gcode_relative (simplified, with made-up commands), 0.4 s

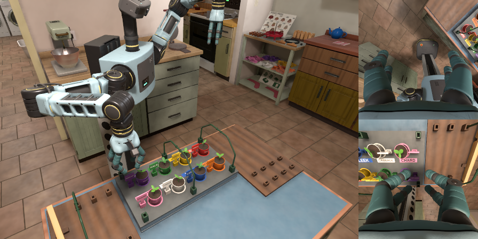R 259 -513 224, 0 -1 -100, -65 -76 0, 26, tips 19 -21 131, 19 21 131, -19 22 131, -19 -21 131. L 415 186 464, 0 0 -100, 0 -100 0, 112, tips 19 66 131, 19 -66 131, -19 -66 131, -19 66 131. Base. Camera 555 -958 753, -22 79 -57, 96 28 1

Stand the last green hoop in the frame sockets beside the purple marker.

T1 G91 G1 X-54.8 Y-73.6 Z-6.8 A0.4 B-0.2 C0.0 S26.6
T2 G91 G1 X0.5 Y0.1 Z-0.2
